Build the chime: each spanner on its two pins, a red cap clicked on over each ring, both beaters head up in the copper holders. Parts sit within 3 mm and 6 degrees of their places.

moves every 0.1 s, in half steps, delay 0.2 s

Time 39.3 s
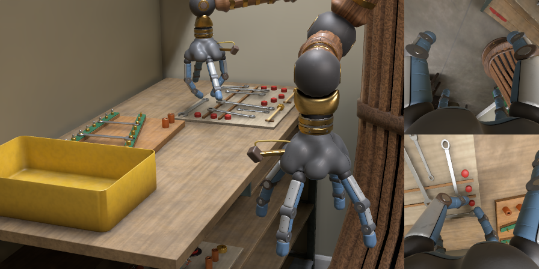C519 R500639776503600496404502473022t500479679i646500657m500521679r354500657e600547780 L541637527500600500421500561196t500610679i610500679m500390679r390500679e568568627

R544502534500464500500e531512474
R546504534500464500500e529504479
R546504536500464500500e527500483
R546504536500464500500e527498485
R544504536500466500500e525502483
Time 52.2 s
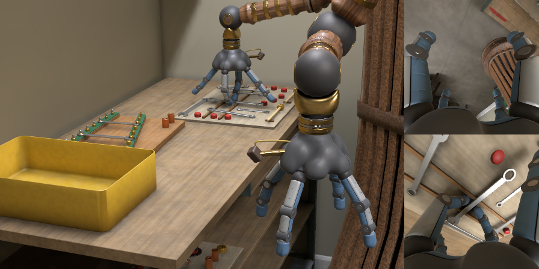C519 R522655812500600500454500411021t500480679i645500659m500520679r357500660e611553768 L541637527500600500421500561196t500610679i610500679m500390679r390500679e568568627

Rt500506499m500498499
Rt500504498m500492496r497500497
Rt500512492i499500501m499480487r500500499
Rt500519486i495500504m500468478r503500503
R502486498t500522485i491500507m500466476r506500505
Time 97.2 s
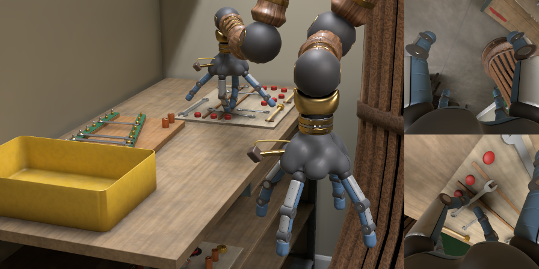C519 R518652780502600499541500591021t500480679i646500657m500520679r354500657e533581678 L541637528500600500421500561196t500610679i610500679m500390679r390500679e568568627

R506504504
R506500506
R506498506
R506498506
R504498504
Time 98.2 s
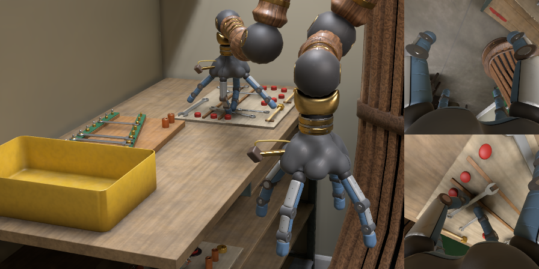C519 R519654783502600500542499591021t500480679i646500657m500520679r354500657e534582681 L541637527500600500421500561196t500610679i610500679m500390679r390500679e568568627

R501490490500500502500
R499490488500500504500e499496486
R501492490e501498488
R502496496
hold
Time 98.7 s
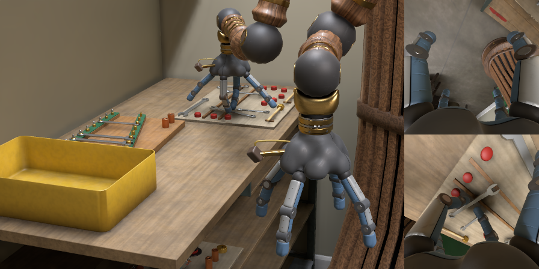C519 R519653782500600500542500591021t500480679i646500657m500520679r354500657e534581679 L541637527500600500421500561196t500610679i610500679m500390679r390500679e568568627

hold
hold
hold
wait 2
R504500498500512498500
R506502498500520498500
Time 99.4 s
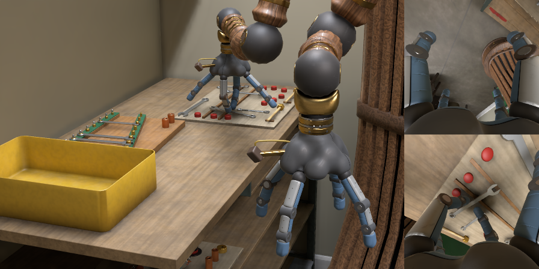C519 R519652782500600500542500591021t500480679i646500657m500520679r354500657e534581679 L541637527500600500421500561196t500610679i610500679m500390679r390500679e568568627

R504510498500514500500
R504514498500506500500
R504510500
hold
hold
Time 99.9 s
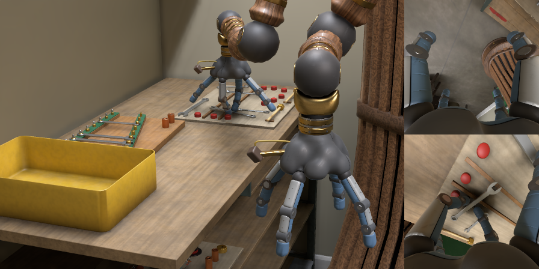C519 R519655781501600499551500586021t500480679i646500657m500520679r354500657e532580679 L541637527500600500421500561196t500610679i610500679m500390679r390500679e568568627

hold
Rt500505500m500495500
R502500498
Rt500506500m500495500
Rt500506500m500494500
Rt500505500m500495500
Rt500501499m500498499
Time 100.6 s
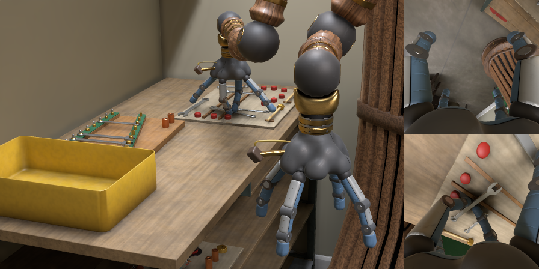C519 R519655781501600499551500586012t500485679i646500657m500516679r354500657e532580679 L541637527500600500421500561196t500610679i610500679m500390679r390500679e568568627

Rt500507496i498500502m500490494r503500502
Rt500512492i496500504m500482488r507500506
Rt500516490i493500506m500477485r508500506
Ri492500506r508500506
R502494500i492500506r508500506
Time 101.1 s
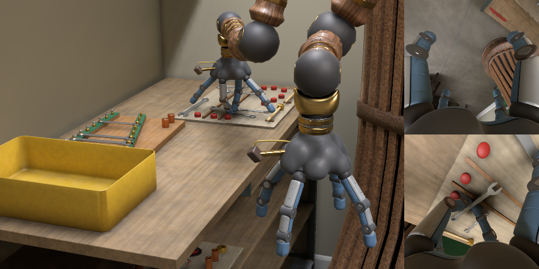C519 R519656781501600499551500586006t500488679i644500659m500513679r357500660e532580679 L541637527500600500421500561196t500610679i610500679m500390679r390500679e568568627

R500474498t500515491i492500506r508500505
R498454496i492500505r508500505
R489456489500488500500i492500505r508500505
R481468485500476500500i492500505r508500505
R475478483500468500500i492500505r508500504e519504489
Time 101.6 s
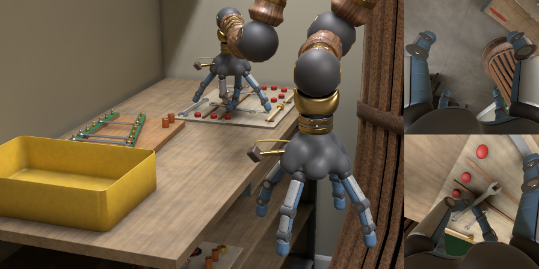C519 R519650781501600500551500586005t500488678i632500668m500513678r370500669e531580678 L541637527500600500421500561196t500610679i610500679m500390679r390500679e568568627

R471482480502466500500i491500505r508500504e523506487
R469482476500464500500i491500504r507500504
R467482476500464500500
R467482478500464500500
R469484478500466500500
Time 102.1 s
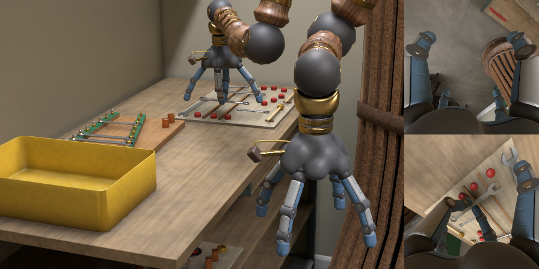C519 R511644776502600501524499597005t500488678i619500675m500513678r381500675e535581675 L541637527500600500421500561196t500610679i610500679m500390679r390500679e568568627

R469484478500466500500
R469484476500464500500
R469484478500464500500
R471486478500466500500
R471488478500464500500e522506505
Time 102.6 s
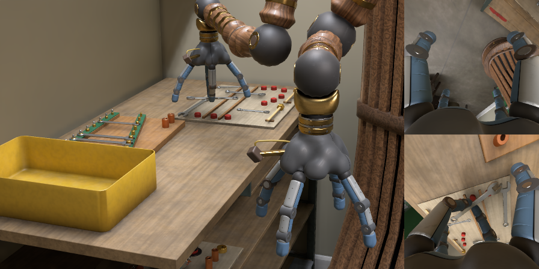C519 R502640770502600502489498599005t500488678i616500676m500513678r384500677e539582673 L541637527500600500421500561196t500610679i610500679m500390679r390500679e568568627

R471488480500464500500e524506509
R469488478500466500500e520506509
R467490476500466502500
R465490474500464502500
R465490474500464500500
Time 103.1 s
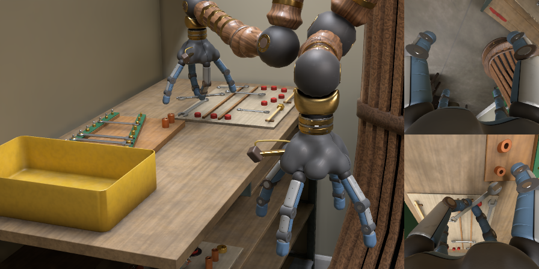C519 R493637764502600503456498590005t500488678i616500676m500513678r384500677e545583674 L541637527500600500421500561196t500610679i610500679m500390679r390500679e568568627

R465494476500464500500
R467496478500464500500
R469496476500466500500
R469498476500466502500
R467498476500464502500e517508529
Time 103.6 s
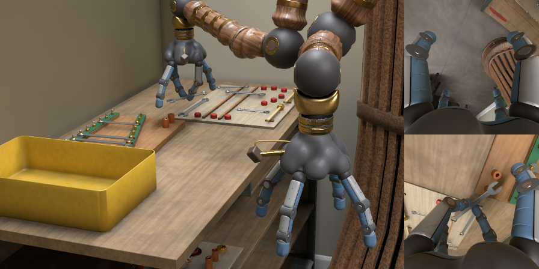C519 R482636758501600504428498569005t500488678i616500676m500513678r384500677e549585678 L541637527500600500421500561196t500610679i610500679m500390679r390500679e568568627

R467498478500464500500
R469498478500466500500
R469498478500466502500
R469496476500464502500
R469496476500464500500
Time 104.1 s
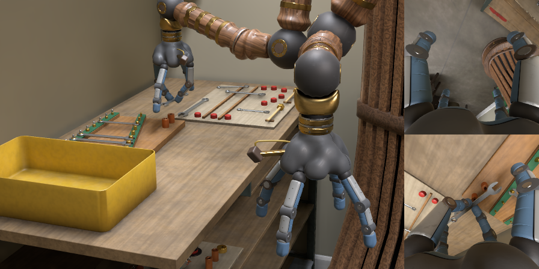C519 R473636752500600505409498541005t500488678i616500676m500513678r384500677e553586685 L541637527500600500421500561196t500610679i610500679m500390679r390500679e568568627

R473498481500470500500e513504557
R479500485498474502500e502502530
R479498485498474502500e484498497
R473498481500470502500e469494474
R467498476502468502500
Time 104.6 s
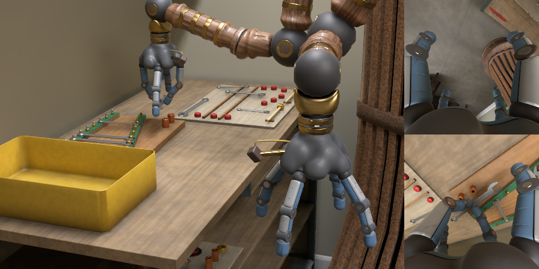C519 R464636746499600504401498511005t500488678i616500676m500513678r384500677e555588696 L541637528500600500421500561196t500610679i610500679m500390679r390500679e568568627

R465500472502466500500
R465500474500464500500
R465500478500464500500
R469500480502466502500
R471500478502466502500
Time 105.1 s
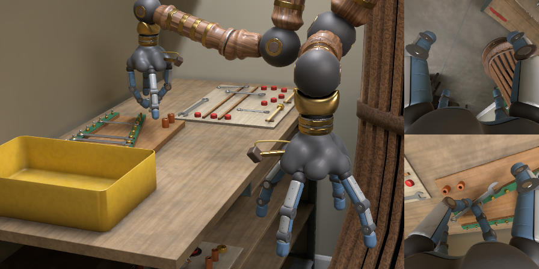C519 R455636740498600504402499479005t500488678i616500676m500513678r384500677e547586689 L541637527500600500421500561196t500610679i610500679m500390679r390500679e568568627

R473500479500464500500
R471502478500464500500
R469504478502466500500
R469502478502466502500
R469502476500464502500
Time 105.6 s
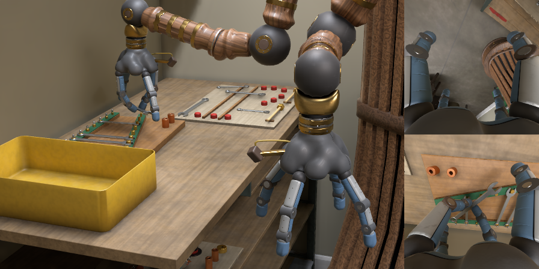C519 R446637735497600503413499450005t500488678i616500676m500513678r384500677e540584686 L541637527500600500421500561196t500610679i610500679m500390679r390500679e568568627

R471504478500464500500
R469504476502464500500
R469504476502466500500
R473502481500466500500e473490489
R477502483500466502500e476490491
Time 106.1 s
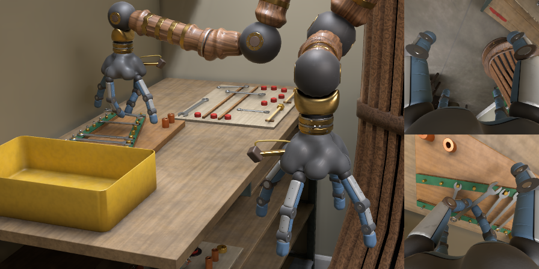C519 R436639728496600503438500421005t500488678i616500676m500513678r384500677e533582684 L541637527500600500421500561196t500610679i610500679m500390679r390500679e569568627

R479504485500470502500
R483506485500476502500
R487510487500484500500
R488512491
R492514494500498502500
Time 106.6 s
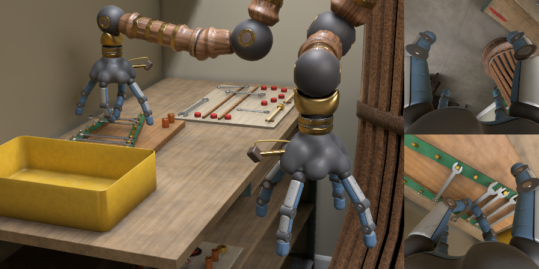C519 R429641724495600501464500407005t500488678i616500676m500513678r384500677e528580682 L541637527500600500421500561196t500610679i610500679m500390679r390500679e569568627

hold
hold
hold
hold
R502498498
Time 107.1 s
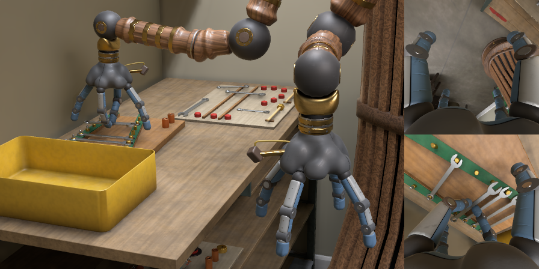C519 R426644722495600501467500405005t500488678i616500676m500513678r384500677e527579682 L541637527500600500421500561196t500610679i610500679m500390679r390500679e569568627

hold
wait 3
R504506502502500502500
R506516502
R506518500
R502516500
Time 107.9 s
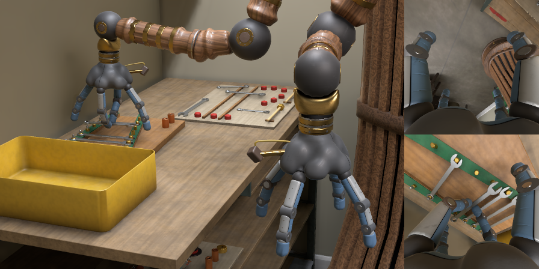C519 R426645723494600502467500406005t500488678i616500676m500513678r384500677e528579682 L541637527500600500421500561196t500610679i610500679m500390679r390500679e569568627

R502514500
R502510498
R502504498
hold
hold
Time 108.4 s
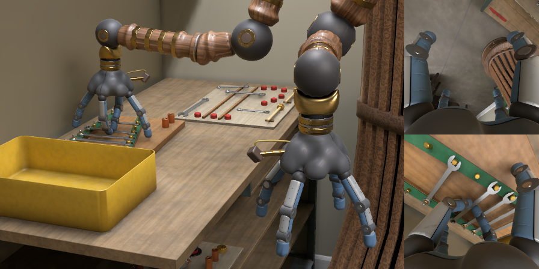C519 R427650723494600502467500406005t500488678i616500676m500513678r384500677e528580683 L541637527500600500421500561196t500610679i610500679m500390679r390500679e569568627

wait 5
R504498500t500512493m499482489r501500500
R504500500t500505497m500493496
Rt500499500m500501500r499500500
Rt500499500m500501500r499500500
Rt500498500m500501500
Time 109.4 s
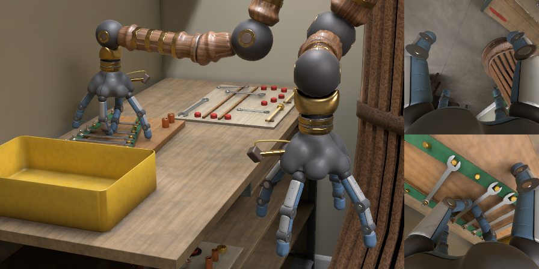C519 R427651723494600502467500406006t500488679i616500676m500513679r385500677e529580683 L541637527500600500421500561196t500610679i610500679m500390679r390500679e569568627

R502494500t500498499m500502499
R504474500t500495499i505500498m500504499r495500497
R510454507t500495500i515500492m500505499r483500491
R528458532i517500491m500503501r481500489
R547470561i516500490m500501501r481500487
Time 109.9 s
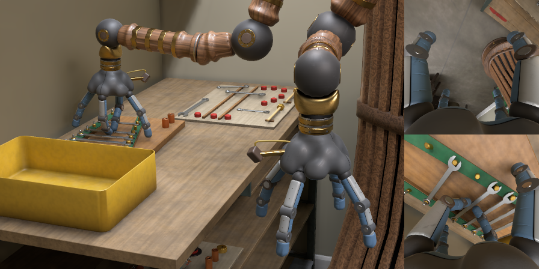C519 R427648723494600502467500406013t500484678i617500676m500517678r383500676e529580683 L541637527500600500421500561196t500610679i610500679m500390679r390500679e569568627

R560482579498500498500i514500490r488500491e515508521
R564488587498502496500i512500491r489500490
R565492588i509500493r492500493
R566490586500500496500
R568490586
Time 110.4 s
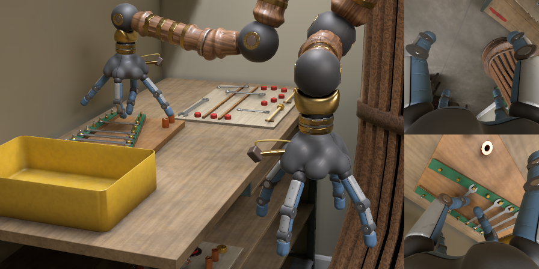C519 R439641740495600501467500406019t500481679i641500661m500519679r359500662e533582689 L541636528500600500421500561196t500610679i610500679m500390679r390500679e569568628

R567490588498500496500
R565490588
R564490587500502496500e487498517
R565492588e481496517
R566494586500500496500
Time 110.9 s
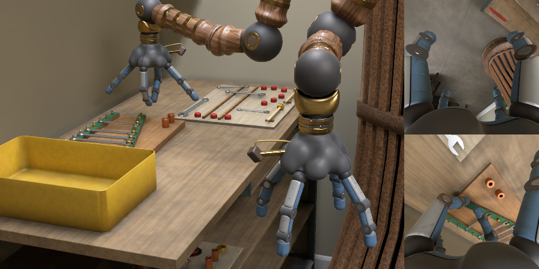C519 R457639764498600500467499406019t500481679i645500658m500519679r354500658e536584697 L541637527500600500421500561196t500610679i610500679m500390679r390500679e568568627

R566494586
R565494588500502498500
R565496588500502496500
R566498586
R564500585502500498500e470484538
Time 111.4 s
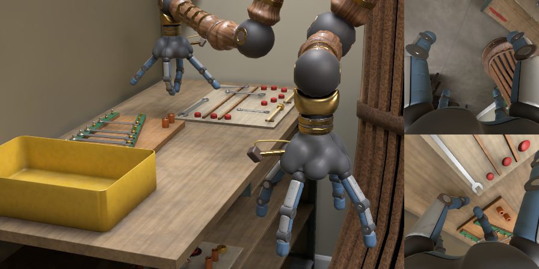C519 R475638789501600499466499406019t500481679i645500658m500519679r354500658e531582704 L541637527500600500421500561196t500610679i610500679m500390679r390500679e568568627

R565502588502500496500
R565500588
R565502588502502496500
R565504588
R564504587500500496500
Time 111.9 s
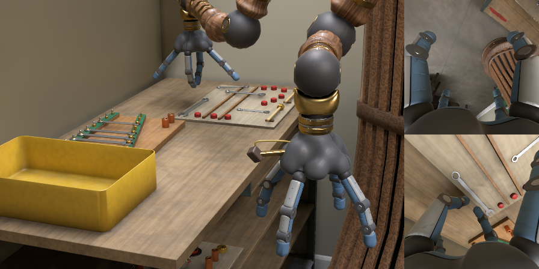C519 R492638813504600498466499406019t500481679i645500658m500519679r354500658e523577717 L541637527500600500421500561196t500610679i610500679m500390679r390500679e568568627

R564504587e482470573
R564504587502500498500e488468573
R564506585502502496500e498466578
R564506585e504462582
R562504585502500496500
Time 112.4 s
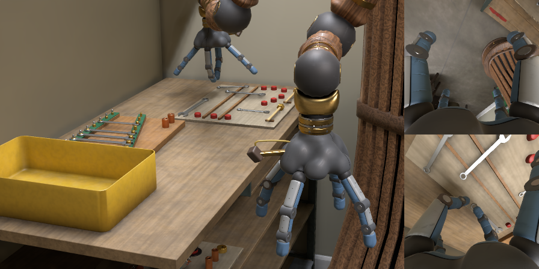C519 R510640838506600496466499406019t500481679i645500658m500519679r354500658e519569737 L541637528500600500421500561196t500610679i610500679m500390679r390500679e568568627

R558504579
R549508567502500498500
R537512550502500498500
R522514531
R509516513
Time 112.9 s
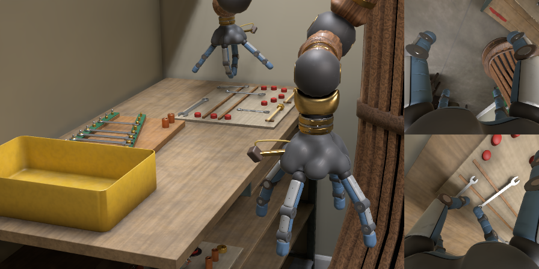C519 R526643860509599495465499406019t500480679i645500658m500519679r354500658e523559760 L541637528500600500421500561196t500610679i610500679m500390679r390500679e568568627

R502510502
hold
R502498498
hold
hold
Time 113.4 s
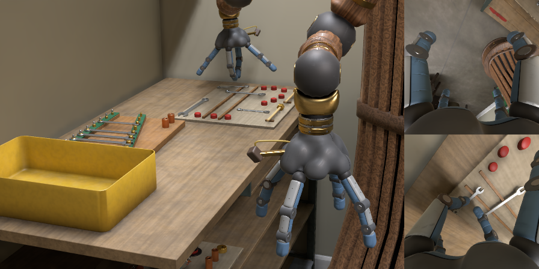C519 R529646865510599496465500406019t500480679i645500658m500519679r354500658e526556765 L541637527500600500421500561196t500610679i610500679m500390679r390500679e568568627

hold
hold
hold
R502514500
R500530502
R502532502
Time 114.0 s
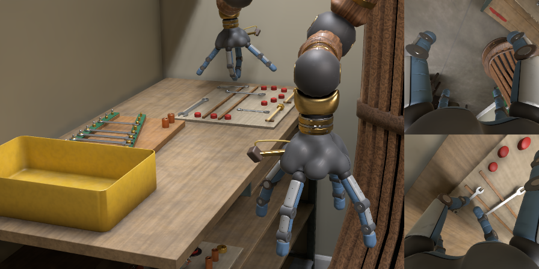C519 R529646865510599497465500406019t500480679i645500658m500519679r354500658e525556765 L541637527500600500421500561196t500610679i610500679m500390679r390500679e568568627

R502528500
R502522498
R502514498
hold
hold
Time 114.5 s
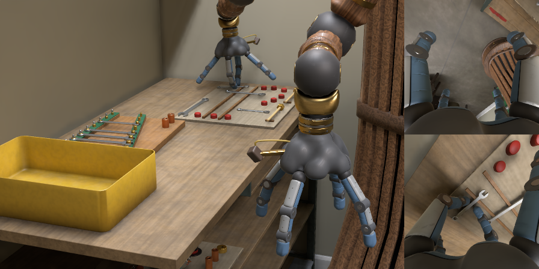C519 R529655865510599496465500406019t500480679i645500658m500519679r354500658e528555768 L541637528500600500421500561196t500610679i610500679m500390679r390500679e568568627

R502498498
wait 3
R504500498t500504500m500495500
hold
Rt500505500m500495500
Rt500505500m500494499
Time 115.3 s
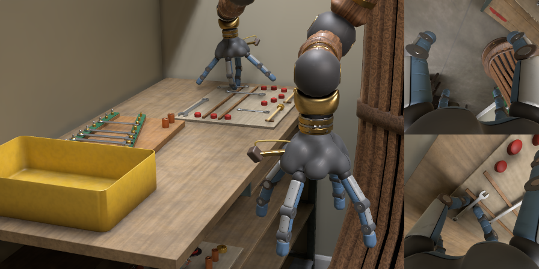C519 R529655865510599497465500406018t500481679i645500658m500519679r354500658e529555768 L541637527500600500421500561196t500610679i610500679m500390679r390500679e568568627

R502500500t500505500m500494499
Rt500505500m500494499
Rt500502498m500495497
Rt500505496i496500503m499489493r504500504
Rt500509493i493500506m499483489r507500506
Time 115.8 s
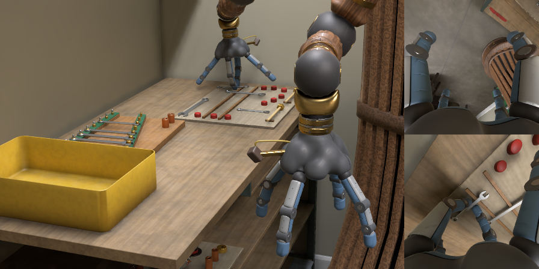C519 R529655865510599496465500406006t500488680i645500658m500514680r354500658e529555768 L541637527500600500421500561196t500610679i610500679m500390679r390500679e568568627

Rt500510493i492500506r508500506
R502494498t500510494i492500506m500485491r508500506
R500476496i492500506r508500506
R497456490i492500505r508500505
R478452469i492500505r508500505e466516460
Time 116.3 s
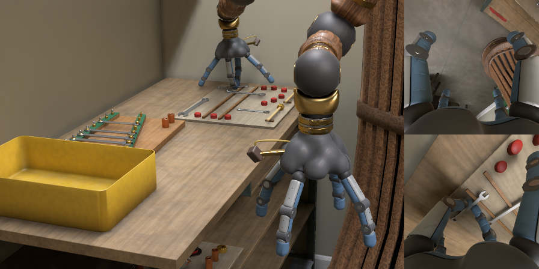C519 R529655865510599497465500406004t500488678i637500665m500512678r363500665e528555768 L541637528500600500421500561196t500610679i610500679m500390679r390500679e568568627

R457458446500500502500i492500505r508500505e459526440
R442464429i492500505r508500505e464532426
R438470423500500502500i491500505r509500505e472532422
R436472421e478530425
R436474419498500502500i495500502r504500502e484526429
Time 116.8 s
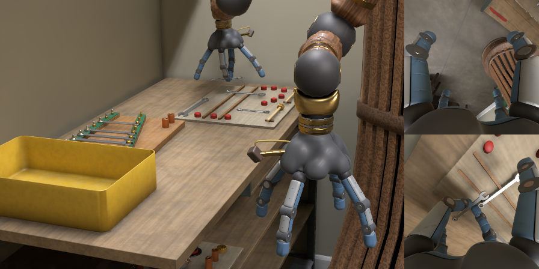C519 R520644855509600498465501406004t500488678i625500673m500512678r375500673e520562753 L541637527500600500421500561196t500610679i610500679m500390679r390500679e568568627

R434478418498498504500i496500502r504500501e488522431
R432482418
R432484418498500504500
R432486416500500504500
R432490416
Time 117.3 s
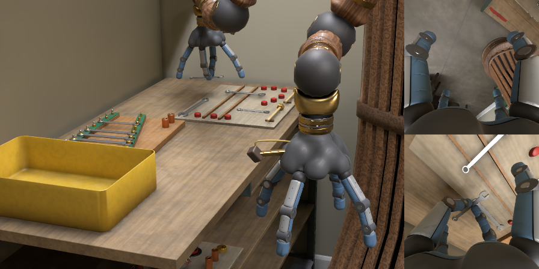C519 R502638833507600499466501406004t500488678i617500677m500512678r384500677e517571731 L541637527500600500421500561196t500610679i610500679m500390679r390500679e568568627

R432492416498500504500e499512446
R432496418e499510448
R432500416498500504500e503510450
R432500416500500504500e506508454
R434500418e506506458
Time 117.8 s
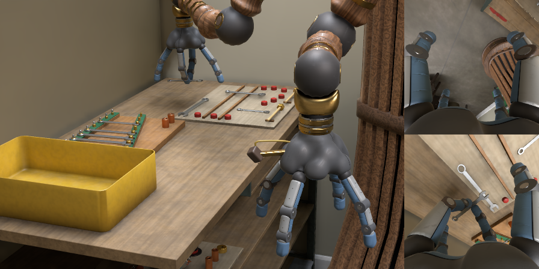C519 R484635813504600500466501406004t500488678i616500677m500512678r384500676e519576715 L541637527500600500421500561196t500610679i610500679m500390679r390500679e568568627

R434502418500498504500e504504462
R432504418
R434506418
R434506418500500504500
R434506418
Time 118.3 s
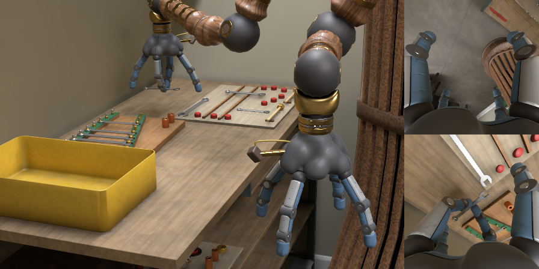C519 R463636788501600501467501406004t500488678i616500677m500512678r384500676e522578702 L541637527500600500421500561196t500610679i610500679m500390679r390500679e568568627

R434508418500500504500e488496467
R436508423e484492467
R442508427500498504500e485492473
R453512439
R466514454
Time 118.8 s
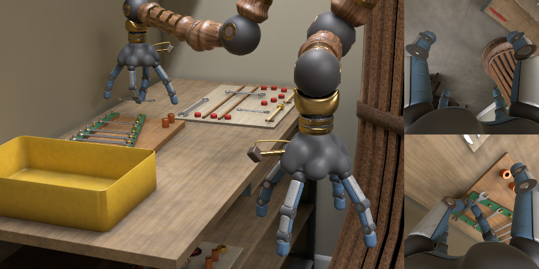C519 R444639765499600501466501406004t500488678i616500677m500512678r384500676e521578694 L541637527500600500421500561196t500610679i610500679m500390679r390500679e568568627

R481514473
R491514485500500502500
R498508494
hold
hold
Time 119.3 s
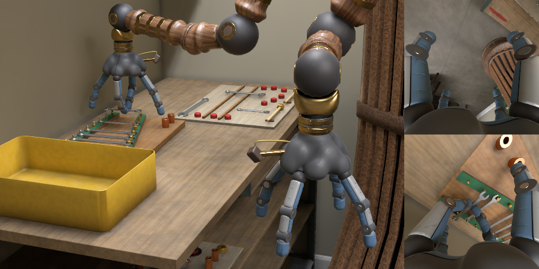C519 R435644755498600502467501406004t500488678i616500677m500512678r384500676e520577690 L541637527500600500421500561196t500610679i610500679m500390679r390500679e569568627

hold
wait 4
Ri498500500m499485491r501500501
Ri497500501
Ri497500501
Ri496500502m500485491
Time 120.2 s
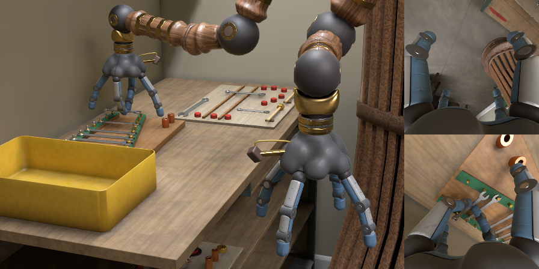C519 R435644754497600501467500406004t500488678i615500677m500512678r384500677e520577690 L541637527500600500421500561196t500610679i610500679m500390679r390500679e568568627

hold
Ri497500501
Ri499500500
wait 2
R504508500500498500500
R504516500500496500500
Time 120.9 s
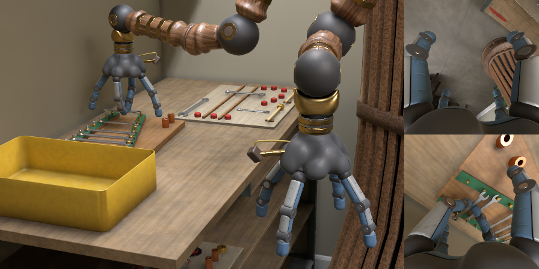C519 R435644754497600501467500406004t500488678i610500679m500512678r385500677e520577690 L541637527500600500421500561196t500610679i610500679m500390679r390500679e568568627

R504518498500496502500
R504516498
R504514498
R502510498
R502504498
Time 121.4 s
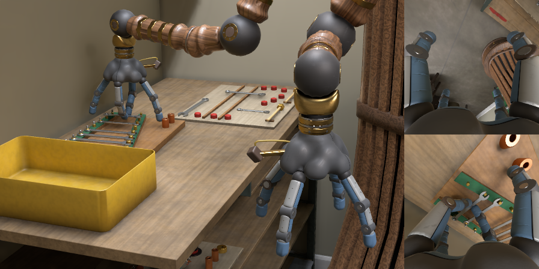C519 R435649755497600501469500405004t500488678i610500679m500512678r385500677e521578691 L541637527500600500421500561196t500610679i610500679m500390679r390500679e568568627

hold
R504498500
hold
hold
hold
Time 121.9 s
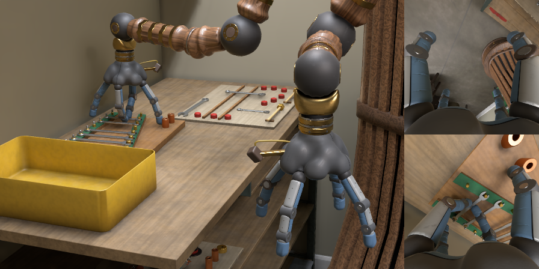C519 R435650754497600501469500405004t500488678i610500679m500512678r385500677e522578691 L541637527500600500421500561196t500610679i610500679m500390679r390500679e568568627

Rt500505497i499500500m500492496
R502500498t500499500i501500500m500499500
Ri501500500m500501500
R502498500t500499500m500502500
Rt500498499i499500500m500502499
R502494500t500497500i502500499m500503500r498500499
R504474500t500494500i517500492m500506500r485500492
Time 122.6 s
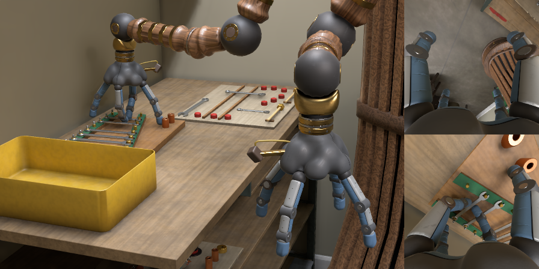C519 R435651754497600501469500405008t500486678i611500679m500514679r385500677e522578691 L541637527500600500421500561196t500610679i610500679m500390679r390500679e568568627

R510456505t500496501i521500489r483500491
R533458522i529500483r483500490e502500500
R558468543498502498500t500499501i526501485r484500489e512506509
R571476558498504498500i516500488r486500490e519510519
R579484566i509500493r490500492e523512523
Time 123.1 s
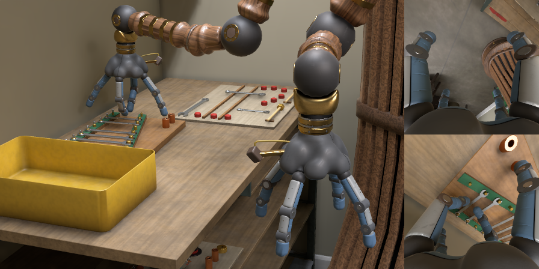C519 R438644757496600502469500405019t500481678i628500671m500519678r369500669e523578691 L541637527500600500421500561196t500610679i610500679m500390679r390500679e568568627

R581488566500502498500e523510523
R581488566r498500498e521508523
R581488566500504498500r497500497
R581490566
R581492566
